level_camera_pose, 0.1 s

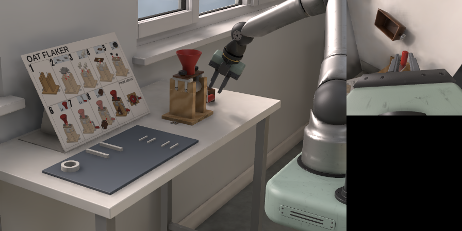R 155 567 1925, -34 90 28, 87 41 -27, 25. Camera 647, 0 33 94, 100 -1 0
R539642731466590528587541473025

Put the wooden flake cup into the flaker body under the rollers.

R540642733467588534594535502025
